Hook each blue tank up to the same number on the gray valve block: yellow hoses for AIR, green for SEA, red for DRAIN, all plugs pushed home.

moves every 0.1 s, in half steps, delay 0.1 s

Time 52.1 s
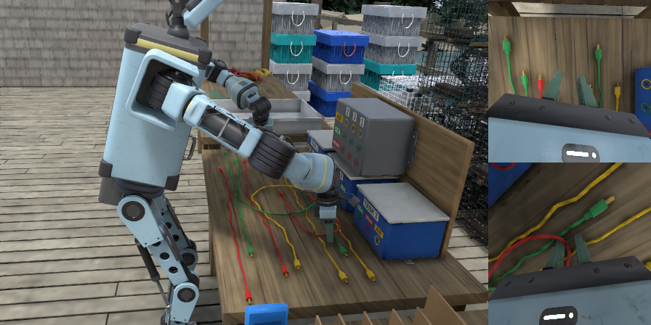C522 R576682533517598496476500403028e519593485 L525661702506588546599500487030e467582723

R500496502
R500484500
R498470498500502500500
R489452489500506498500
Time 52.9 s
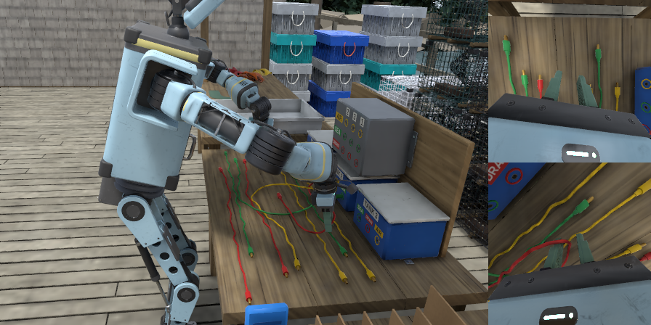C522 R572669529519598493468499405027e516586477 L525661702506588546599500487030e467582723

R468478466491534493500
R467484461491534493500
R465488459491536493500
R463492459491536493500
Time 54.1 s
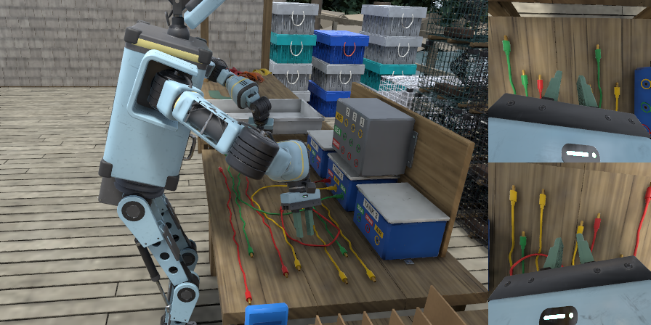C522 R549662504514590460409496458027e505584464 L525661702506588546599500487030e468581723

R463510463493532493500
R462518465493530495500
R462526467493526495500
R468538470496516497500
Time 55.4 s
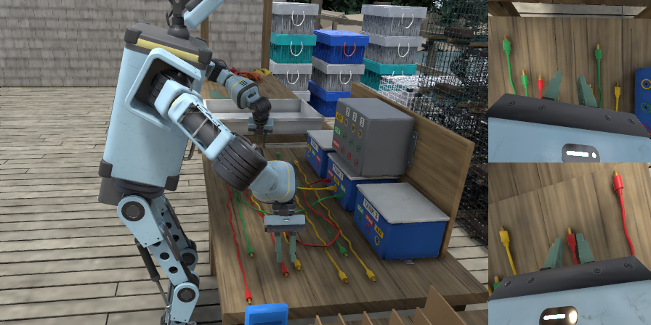C522 R535675491505587450401500489027e499589460 L525661702506588546599500487030e468581723

L504500466500502500500
L508500439500508498500
L511500415500510498500
L513500403500512498500
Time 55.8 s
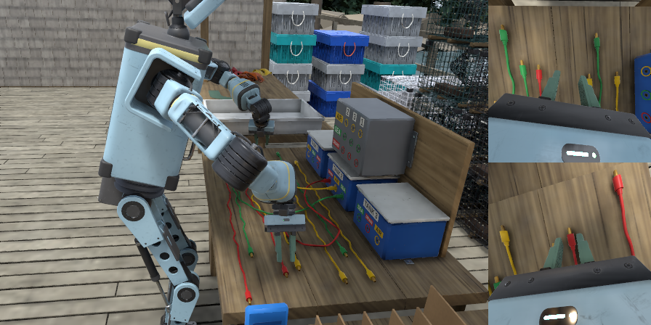C522 R535675491505587450401500489027e499589460 L526661692509588546599499483036e472583721

L513502399501512496500
L513502399501512496500
L514502397500512498500
L514502397500512498500
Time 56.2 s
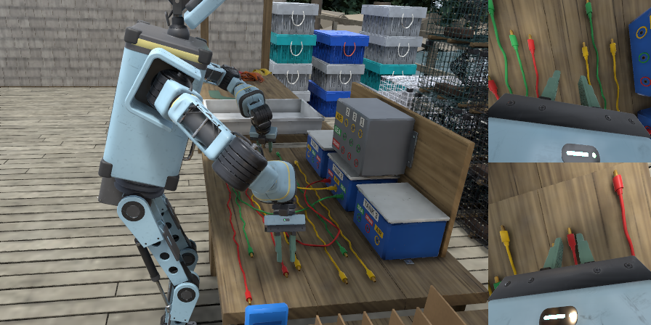C522 R535675491505587450401500489027e499589460 L529661669515588545597497474036e484589711

L513502399499512496500
L514504397499512496500
L514504397501512496500e553512422
L513504399500512498500e555494417
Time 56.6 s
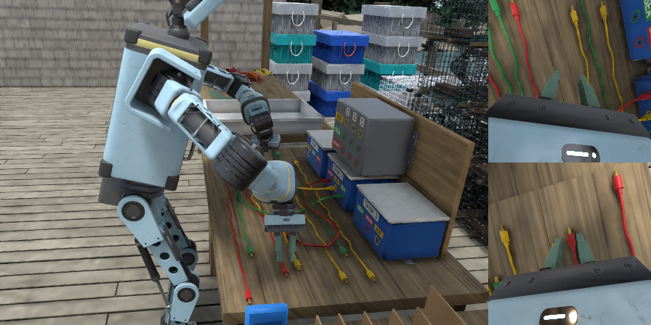C522 R535675491505587450401500489027e499589460 L532662646521588543594494465036e496594696

L514506397498512498500e550494414
L514508397499512496500e536508414
L513508399501512496500
L513508399500514498500
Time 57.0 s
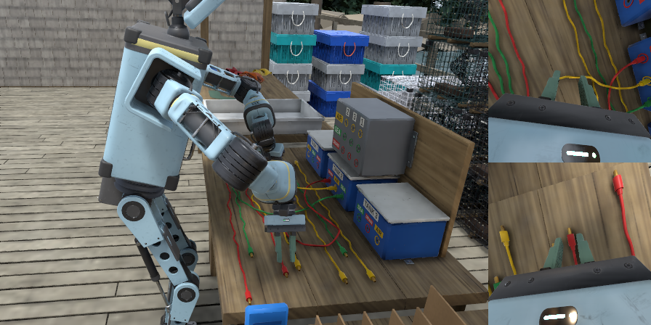C522 R535675491505587450401500489027e499589460 L535663623528587541590492457036e506595677

L511512399498514498500e524494406
L511514399499510496500e519492404
L513514401500506498500
L511522403500504500500
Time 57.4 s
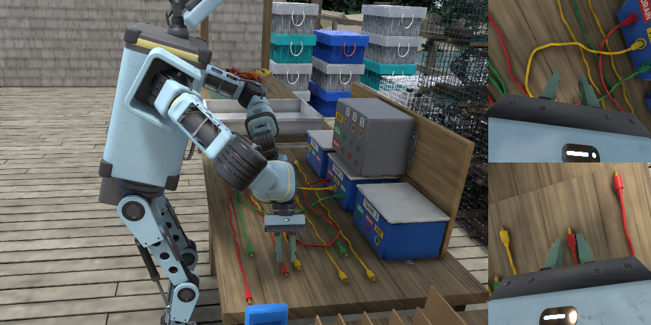C522 R535675491505587450401500489027e499589460 L538666601533586539586490449036e511595656

L510526409
L508530424
L505532446
L502528470
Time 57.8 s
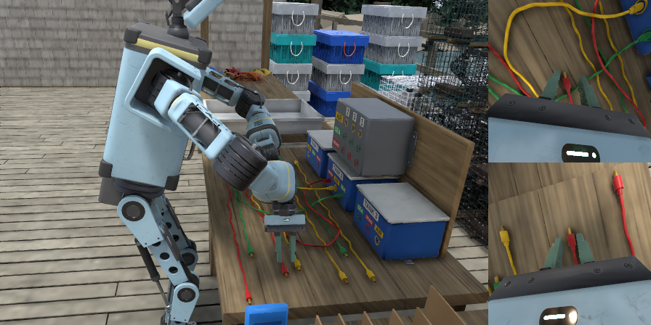C522 R535675491505587450401500489027e499589460 L540672582533586539585490449036e509598635

L502520488
L500512498
L500504500
hold
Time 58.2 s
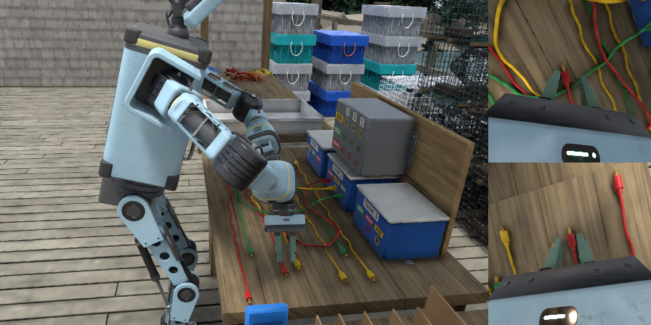C522 R535675491505587450401500489027e499589460 L540676580533586538585490448036e506601629

hold
hold
R500506500 L501504506500500500497
R500514500 L503510510500502500497
R498522500 L502518512
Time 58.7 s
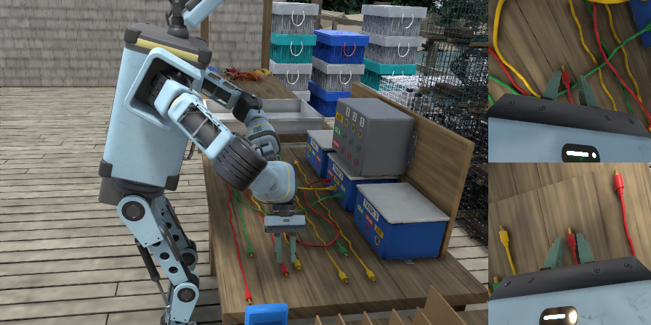C522 R535676491505587450401500489027e499589460 L540676580533586538585490448033e506601630

R498528500502500500500 L500522512498502500500
R498530500 L499526508
R500526500 L500526502500502500500
R500518500 L500518500
